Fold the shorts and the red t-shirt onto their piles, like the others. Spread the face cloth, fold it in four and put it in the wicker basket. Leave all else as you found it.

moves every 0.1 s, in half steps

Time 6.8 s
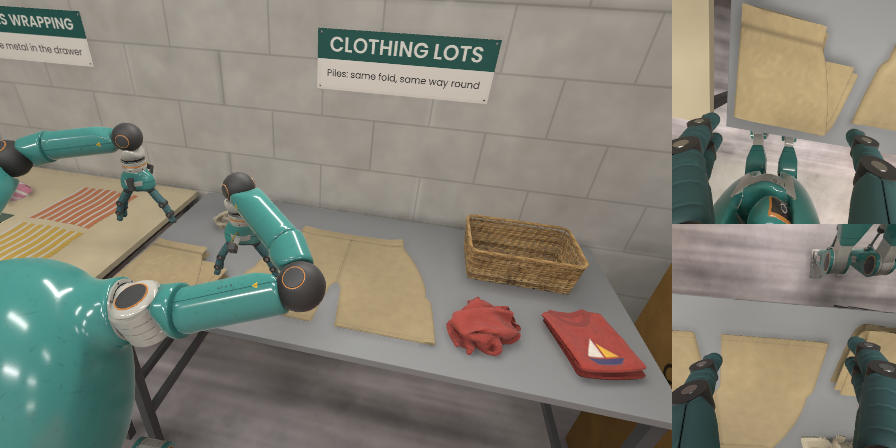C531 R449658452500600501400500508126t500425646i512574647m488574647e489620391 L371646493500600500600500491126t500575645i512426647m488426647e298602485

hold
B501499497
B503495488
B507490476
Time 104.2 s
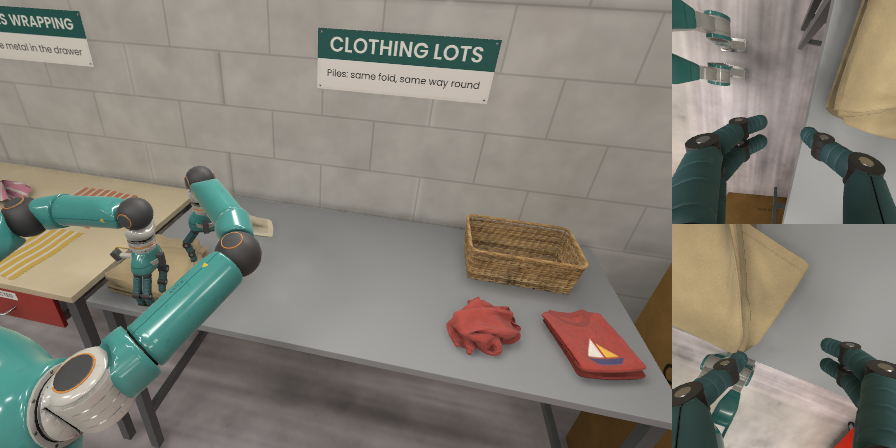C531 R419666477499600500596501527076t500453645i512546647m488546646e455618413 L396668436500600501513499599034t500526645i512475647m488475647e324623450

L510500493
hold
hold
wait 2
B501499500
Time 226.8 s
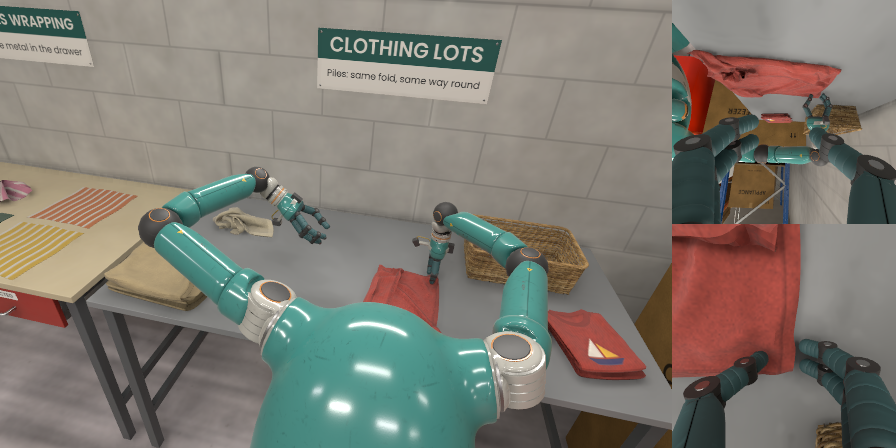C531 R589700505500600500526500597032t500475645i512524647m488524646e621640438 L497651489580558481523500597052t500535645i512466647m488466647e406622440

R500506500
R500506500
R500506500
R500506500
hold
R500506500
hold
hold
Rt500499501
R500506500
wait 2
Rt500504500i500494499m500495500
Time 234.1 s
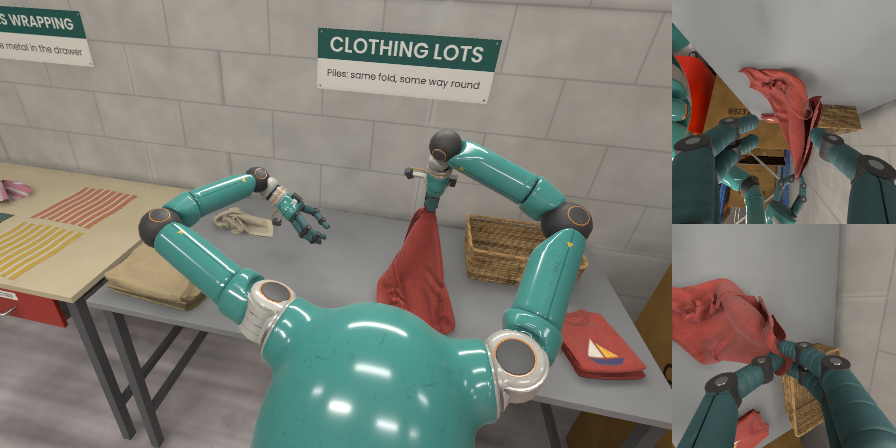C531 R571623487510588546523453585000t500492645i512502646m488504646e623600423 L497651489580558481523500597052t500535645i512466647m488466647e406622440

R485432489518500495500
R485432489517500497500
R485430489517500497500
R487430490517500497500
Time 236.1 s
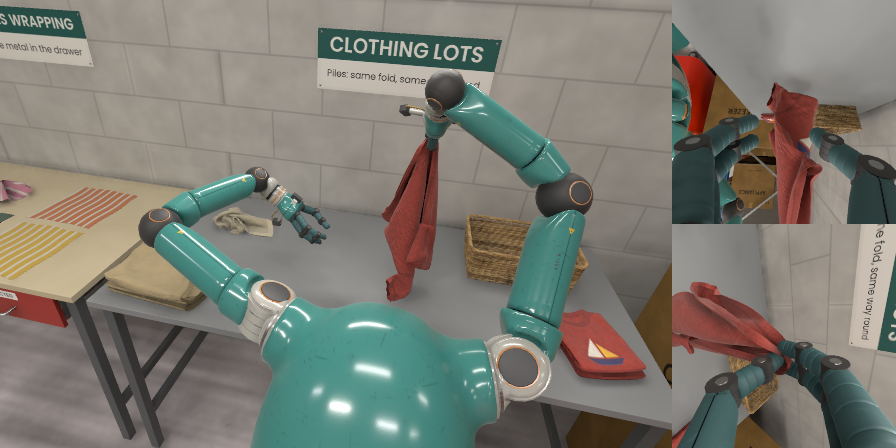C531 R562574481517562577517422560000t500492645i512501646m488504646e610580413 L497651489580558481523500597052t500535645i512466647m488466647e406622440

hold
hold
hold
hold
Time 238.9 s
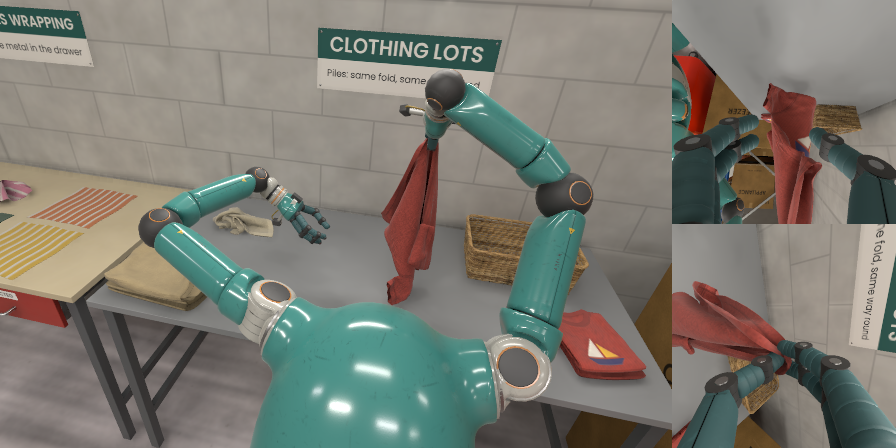C531 R562574481517562577517422560000t500492645i512501646m488504646e610580413 L497651489580558481523500597052t500535645i512466647m488466647e406622440

L520476524498506495500
L530466536498510495500e537500550
L538458542497514492500
L544458538497514492500
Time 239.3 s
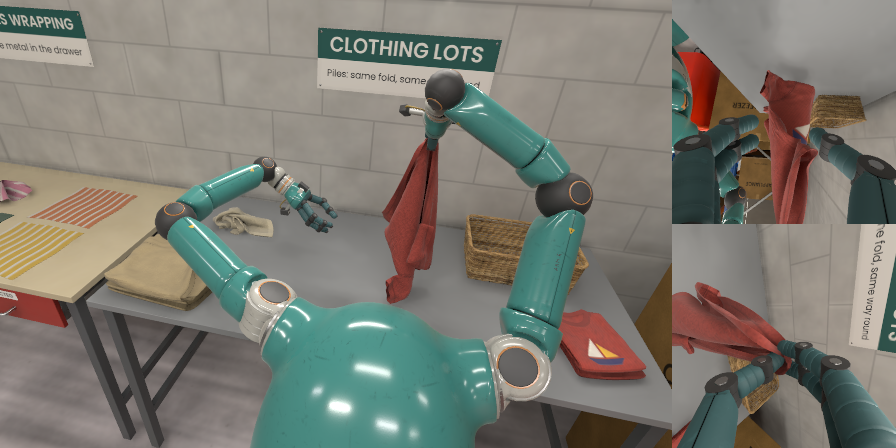C531 R562574481518562577517422560000t500492645i512501646m488504646e610580413 L503644496581553474530500595052t500535645i512466647m488466647e413623450

L546464534497514492500
L546468530495514491500
L548472524496514489500
L549478518498514490500
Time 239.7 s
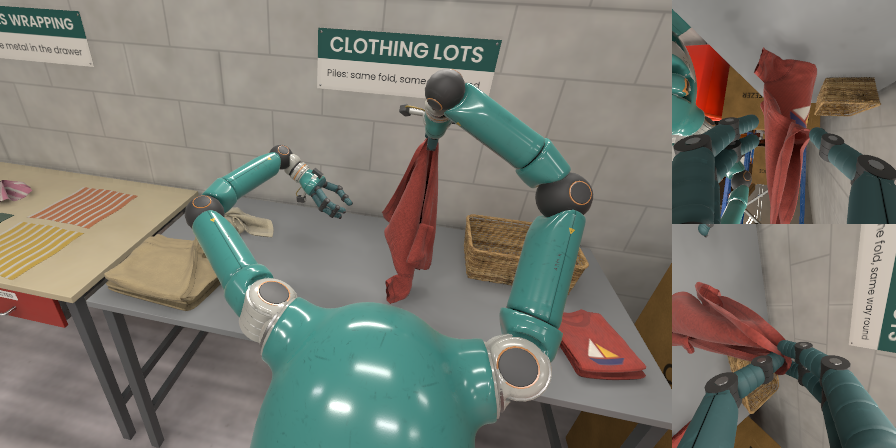C531 R562574481518562576517422560000t500492645i512501646m488504646e610580413 L513636502580547464541501591052t500535645i512466647m488466647e426624462

L548482515497514492500
L548486511495514491500
L549490507495514491500
L550494501497512492500
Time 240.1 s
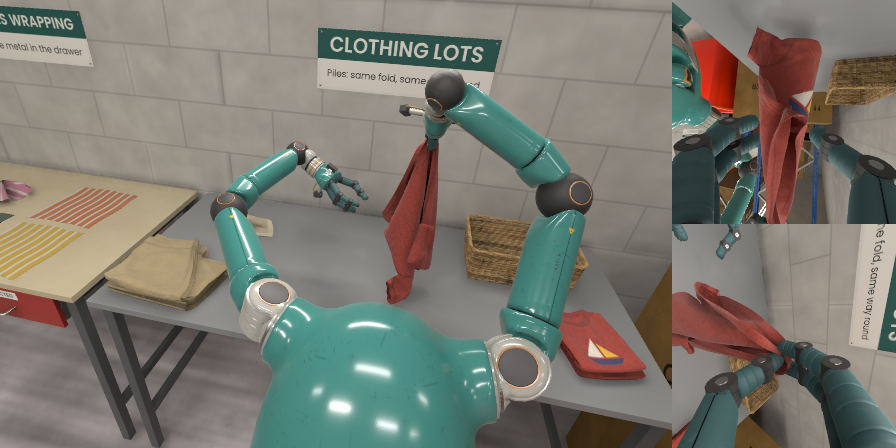C531 R562574481518562576517422560000t500492645i512501646m488504646e610580413 L524633504579541453551501586052t500535645i512466647m488466647e439626470

L552498497499510493500
L552504491
L554510483
L550514477
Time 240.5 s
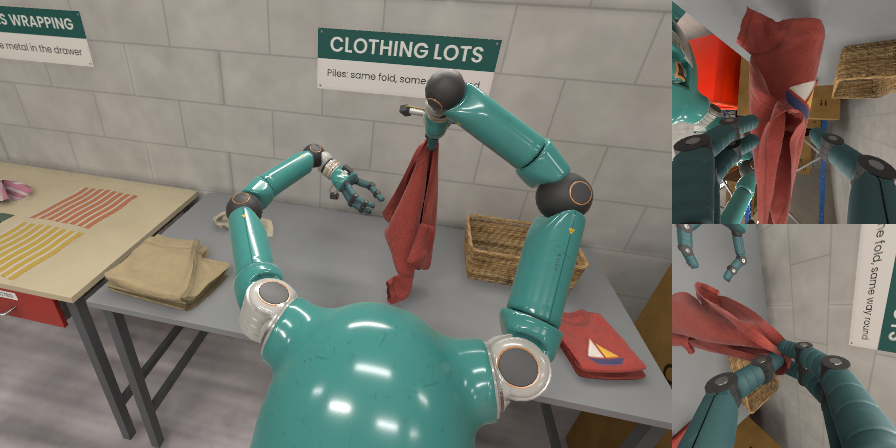C531 R563574481517562576517422560000t500492645i512501646m488504646e610580413 L535634502578538450555500584052t500535645i512466647m488466647e446628473

L548516476
L541516477e505502504
L531516479e503500503
L524512482e502500501
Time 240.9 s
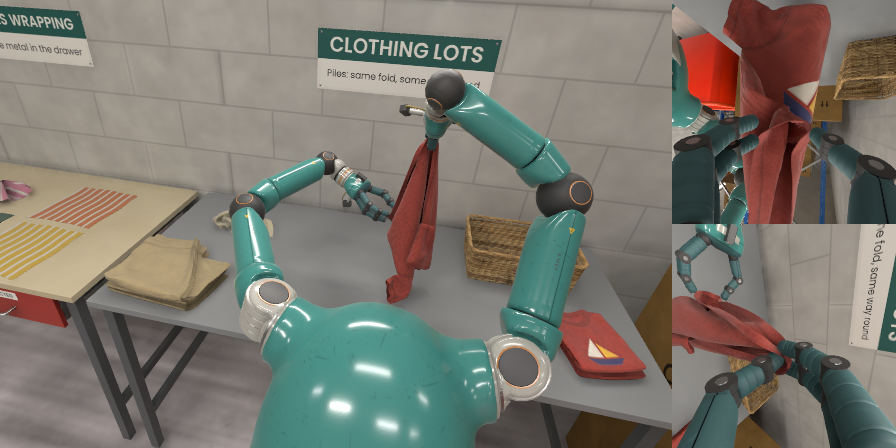C531 R563574481517562577517422560000t500492645i512501646m488504646e610580413 L544637497578538450554500584052t500535645i512466647m488466647e448629474

L517510488
L508506493
hold
hold
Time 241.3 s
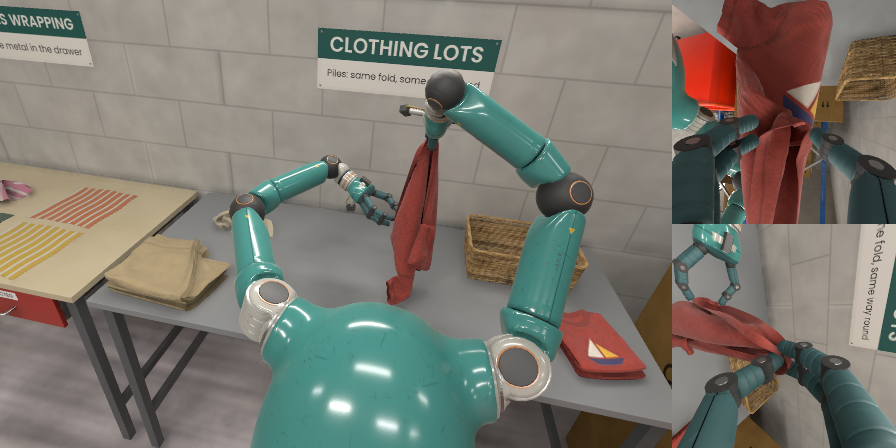C531 R562574481517562577517422560000t500492645i512501646m488504646e610580413 L547638495578538450554500584052t500535645i512466647m488466647e448629474

hold
hold
hold
hold
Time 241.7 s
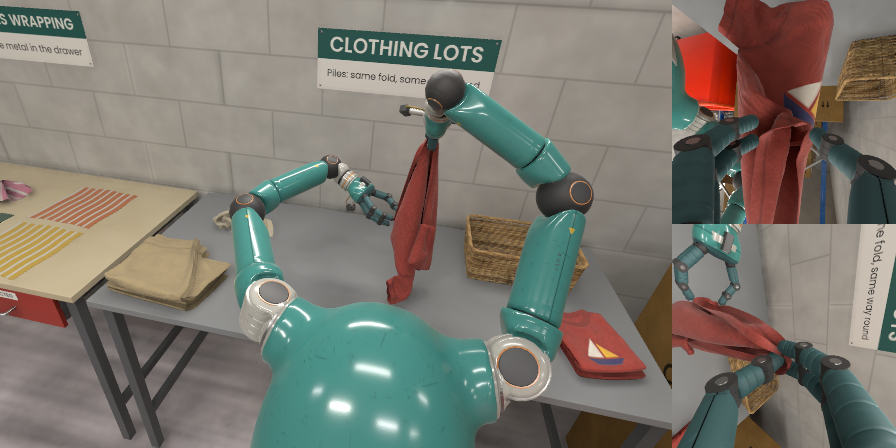C531 R563574481517562577517422560000t500492645i512501646m488504646e610580413 L547638495578538450554500584052t500535645i512466647m488466647e448629474

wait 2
Lt500503500i500496500m500496500
L503500499t500512500i500488500m500488500
Lt500516500i500484500m500484500
L503502497t500513500
hold
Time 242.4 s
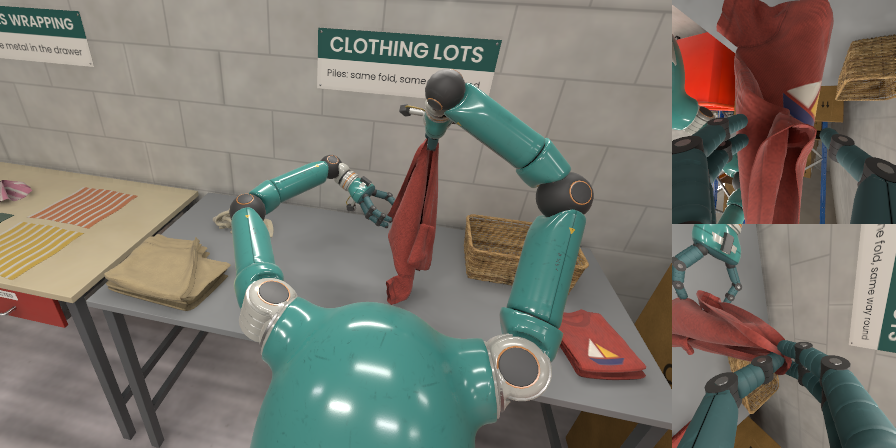C531 R563574481517562577517422560000t500492645i512501646m488504646e610580413 L547638495578538450554500584079t500549645i512453647m488452647e448629474

L503502499
Lm500499500
L503502499
hold
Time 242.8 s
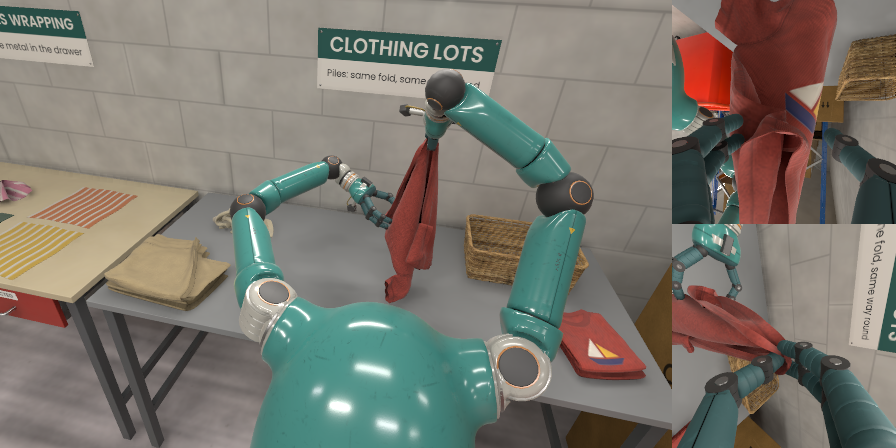C531 R563574481517562577517422560000t500492645i512501646m488504646e610580413 L548639495578538450554500584084t500551645i512450647m488450647e448629474

L501500498
L501500498
hold
hold
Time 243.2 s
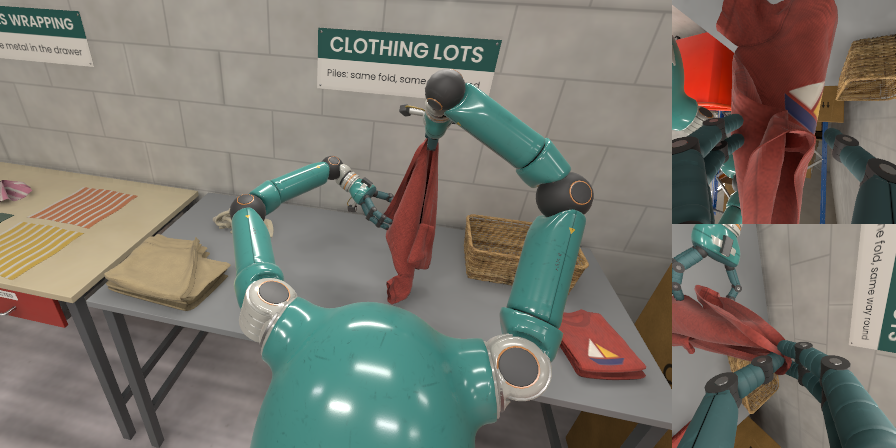C531 R562574481517562577517422560000t500492645i512501646m488504646e610580413 L548639495578538450554500584084t500551645i512450647m488450647e448629474

hold
hold
hold
hold
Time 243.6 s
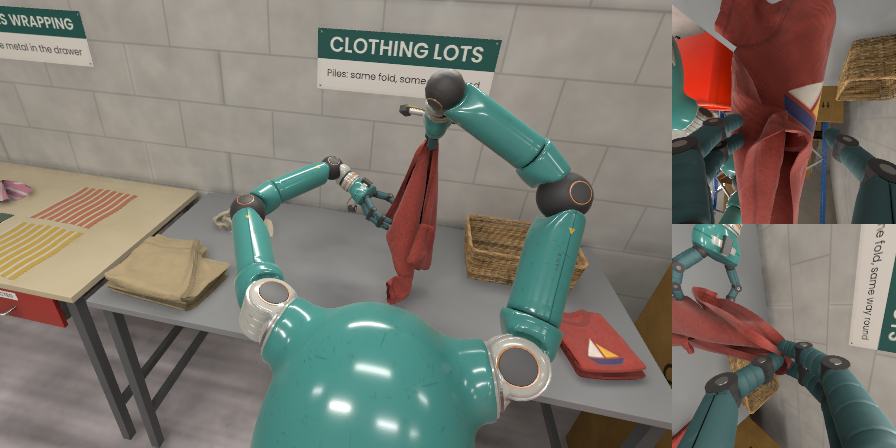C531 R562574481517562577517422560000t500492645i512501646m488504646e610580413 L548639495578538450554500584084t500551645i512450647m488450647e448629474

hold
hold
hold
hold
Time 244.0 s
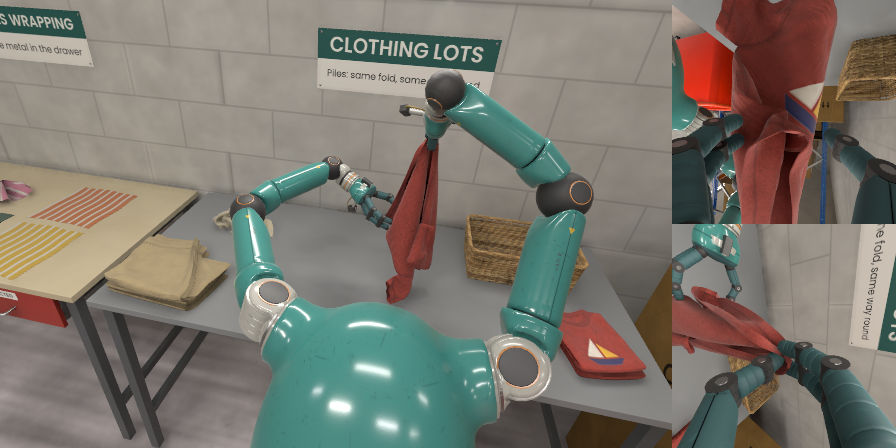C531 R562574481517562577517422560000t500492645i512501646m488504646e610580413 L548639495578538450554500584084t500551645i512450647m488450647e448629474

hold
hold
hold
hold
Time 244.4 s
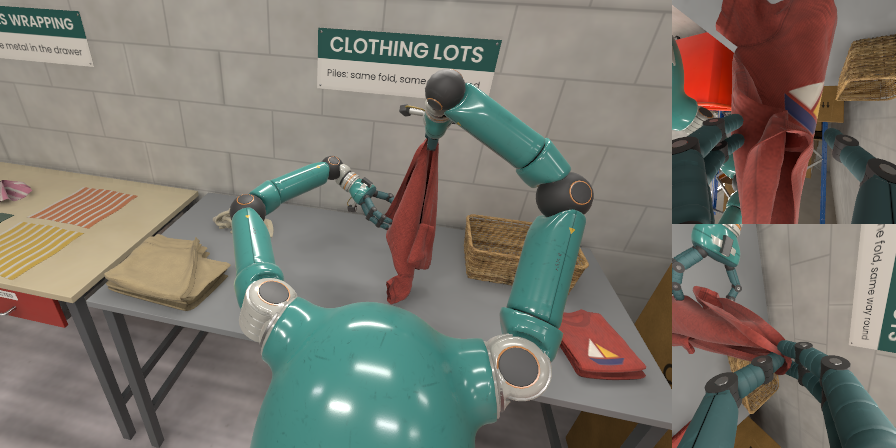C531 R562574481517562577517422560000t500492645i512501646m488504646e610580413 L548639495578538450554500584084t500551645i512450647m488450647e448629474

Lt500495500i500504500m500504500
L499498502t500494500i500505500m500505500
L497498501t500495500i500505500
L497500501i500505500m500505500
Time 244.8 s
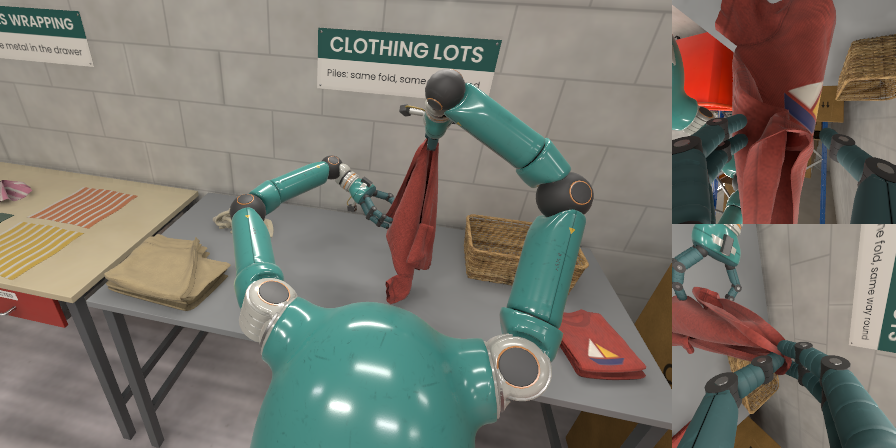C531 R563574481517562577517422560000t500492645i512501646m488504646e610580413 L548639495578538450554500584075t500546645i512454647m488454647e448629474

L497500501i500505500m500505500
L497498501t500499500i500505500m500505500
L497498501t500498500i500505500m500505500
Lt500496500i500505500m500505500
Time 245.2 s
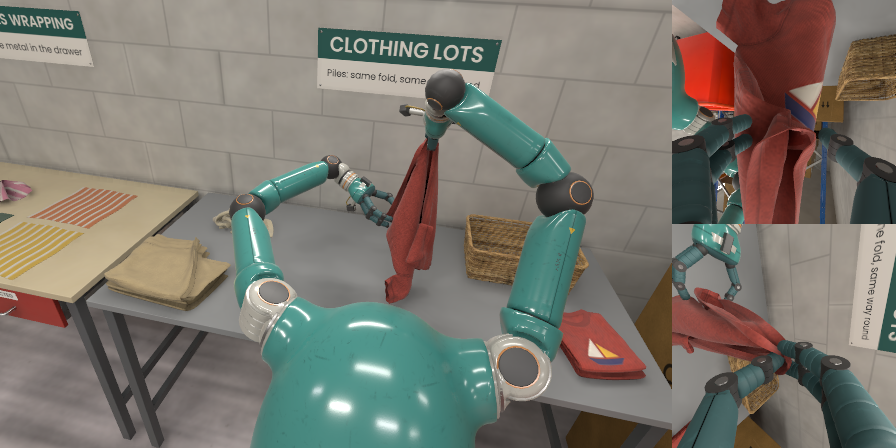C531 R562574481517562577517422560000t500492645i512501646m488504646e610580413 L547638495578538450554500584068t500545645i512460647m488459647e448629474

L499500502t500495500i500505500m500505500
Lt500495500i500505500m500505500
Lt500495500i500505500m500505500
Lt500495500i500505500m500505500
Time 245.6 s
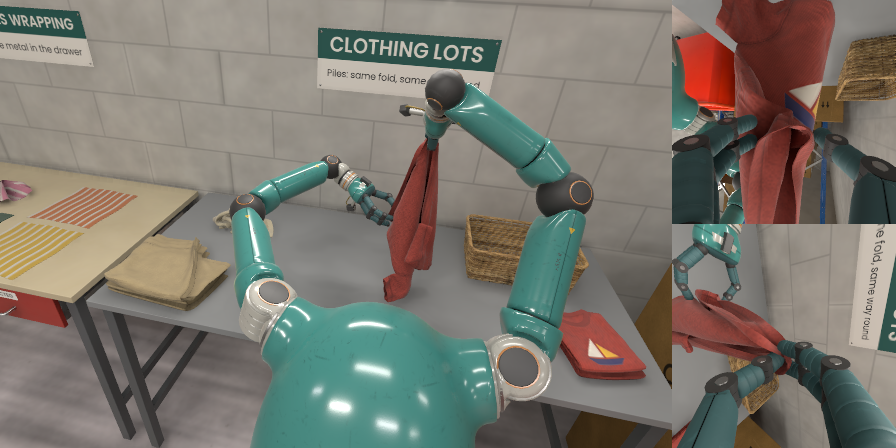C531 R562574481517562577517422560000t500492645i512501646m488504646e610580413 L547639495578538450554500584057t500539645i512465647m488465647e448629474

Lt500495500i500505500m500505500
Lt500495500i500505500m500505500
Lt500495500i500505500m500505500
Lt500495500i500505500m500505500
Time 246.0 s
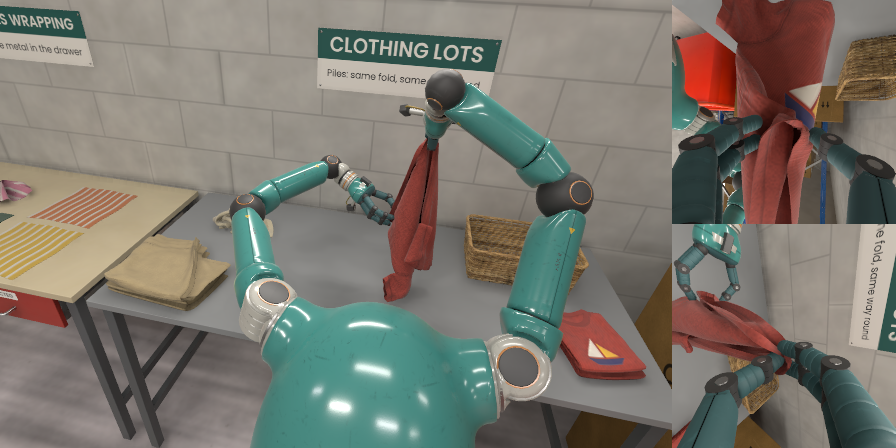C531 R562574481517562577517422560000t500492645i512501646m488504646e610580413 L547639495578538450554500584046t500534645i512470647m488470647e448629474

Lt500495500i500505500m500505500
Lt500495500i500505500m500506500
Lt500495500i500505500m500506500
Lt500495500i500505500m500506500
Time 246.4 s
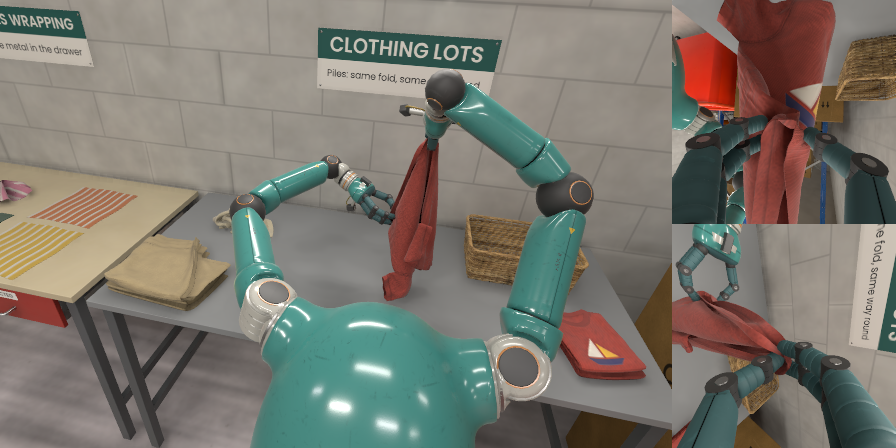C531 R562574481517562577517422560000t500492645i512501646m488504646e610580413 L547639495578538450554500584035t500528645i512476647m488476647e448629474

Lt500495500i500505500m500506500
Lt500495500i500505500m500506500
Lt500495500i500505500m500506500
Lt500495500i500505500m500506500
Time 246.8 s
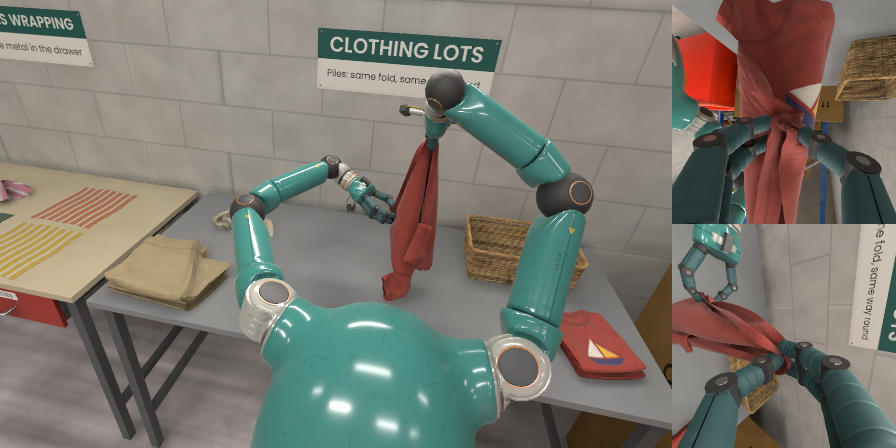C531 R562574481517562577517422560000t500492645i512501646m488504646e610580413 L547639495578538450554500584023t500522645i512482647m488483647e448629474

Lt500495500i500505500m500506500
Lt500495500i500505500m500506500
Lt500495500i500505500m500506500
Lt500495500i500505500m500506500
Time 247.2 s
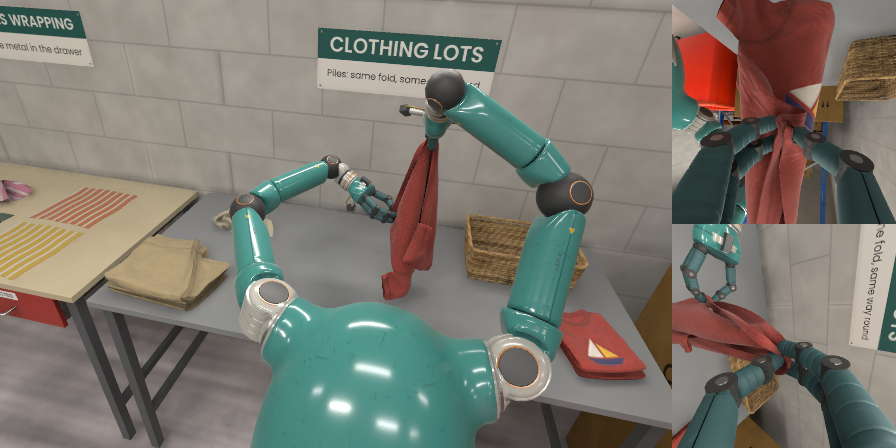C531 R562574481517562577517422560000t500492645i512501646m488504646e610580413 L547639495578538450554500584011t500516645i512487647m488489647e448629474

Lt500495500i500505500m500506500
Lt500495500i500505500m500506500
Lt500495500i500505500m500506499
Lt500495500i500506500m500507499
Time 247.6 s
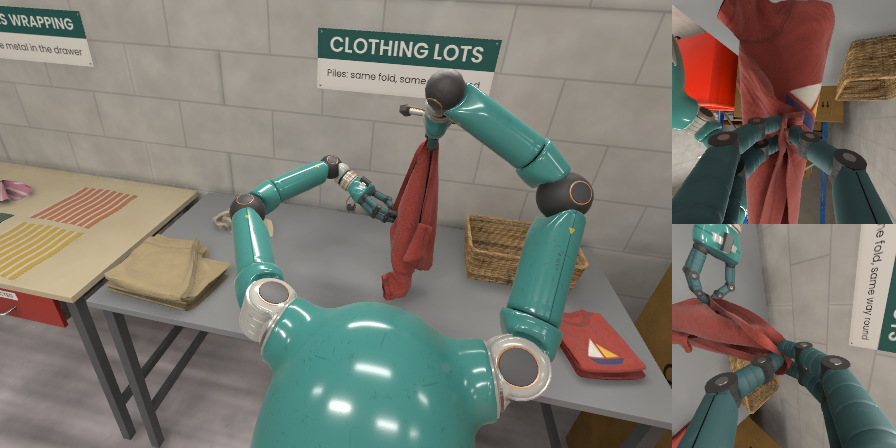C531 R562574481517562577517422560000t500492645i512501646m488504646e610580413 L547639495578538450554500584002t500512646i512492647m488495647e448629474

Lt500495500i500506500
Lt500494499i500507499
Lt500497499i500503499m500504499
Lt500486494i500511495m500512495
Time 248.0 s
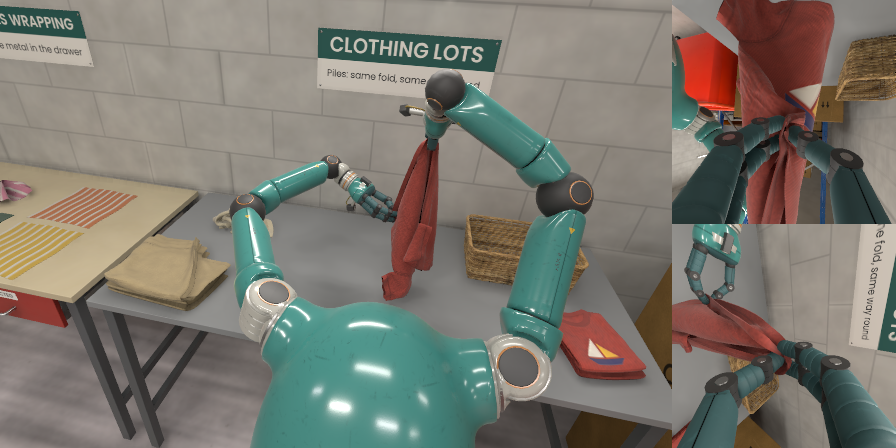C531 R562574481517562577517422560000t500492645i512501646m488504646e610580413 L547639495578538450554500584000t500512647i512494648m488495648e448629474

Lt500477488i500518491m500520490
Lt500471483i500523487m500524486
hold
Li500521488
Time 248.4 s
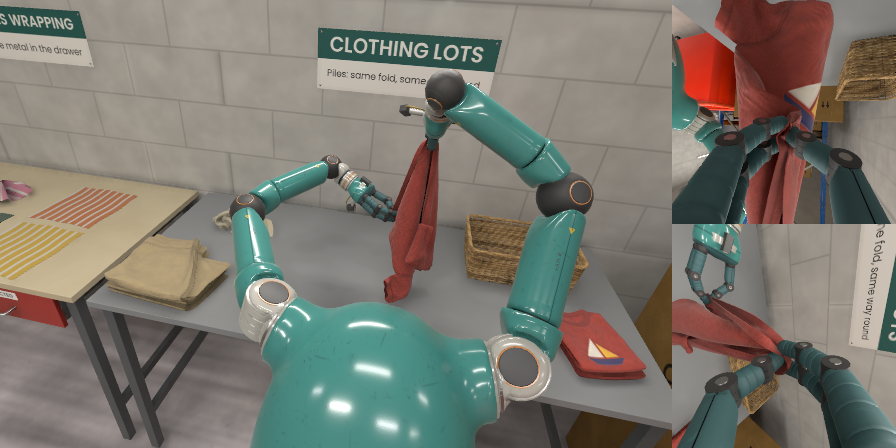C531 R562574481517562577517422560000t500492645i512501646m488504646e610580413 L547639495578538450554500584000t500509646i512496647m488497648e448629474

hold
hold
hold
hold
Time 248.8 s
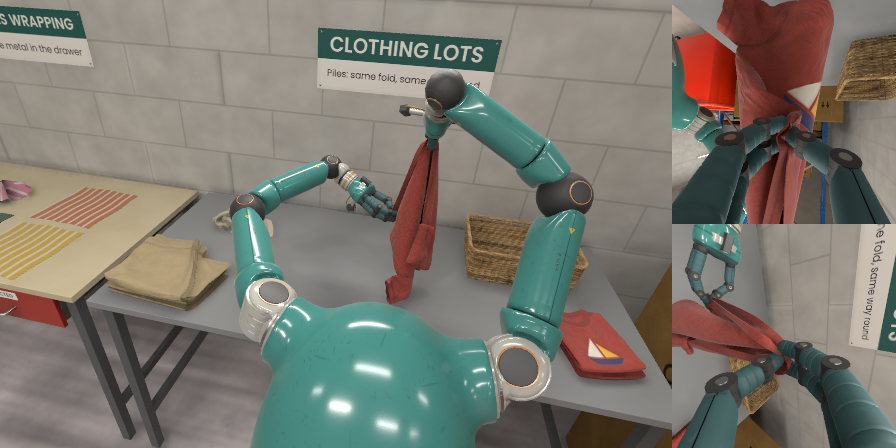C531 R562574481517562577517422560000t500492645i512501646m488504646e610580413 L547639495578538450554500584000t500509646i512496647m488497648e448629474

hold
hold
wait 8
L497500501
R501500507 L490496507505498502500
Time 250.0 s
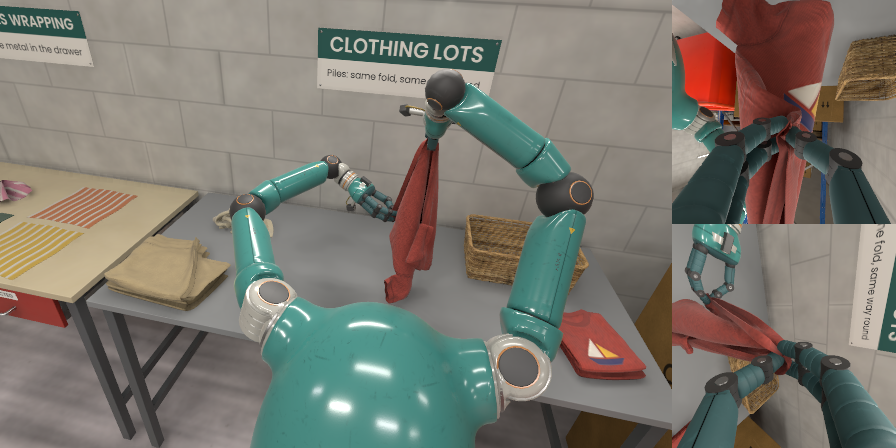C531 R563574481517562577517422560000t500492645i512501646m488504646e610580413 L547639495578538450554500584000t500509646i512496647m488497648e448629474

R505500513501500498500 L482490516510494507500
R506502520503500499500 L474484523515488511500
R509502524503500499500 L464480530520484514500
R508502526 L461474533523484517500
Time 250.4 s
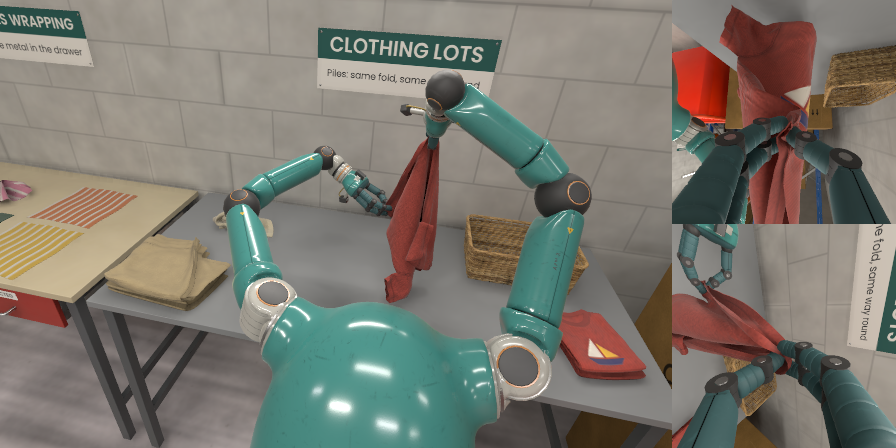C531 R564575485518561577517421559000t500492645i512501646m488504646e610581414 L541636500578549461548494588000t500509646i512496647m488497648e444624472

R507502527503500499500 L459472532523484517500
R509502528 L459470532523484517500
R509502528503498499500 L460466530523484517500
R510502527 L457462531523484517500
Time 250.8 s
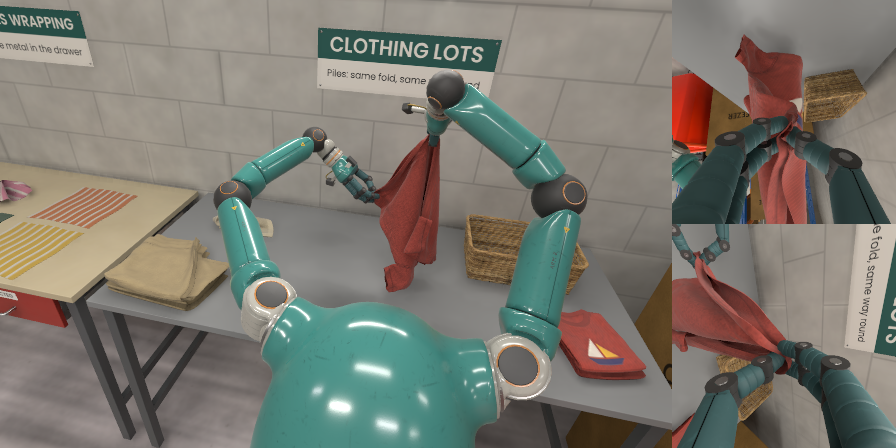C531 R566575491518560578516420558000t500492645i512501646m488504646e610582416 L532629508574564480538484591000t500508646i512496647m488497648e440616468

R510502527503500499500 L455460530523486517500
R508502526503500499500 L455454530523484517500
R507502527503500497500 L458452529523484517500
R509500528 L461450528524484515500e499462482
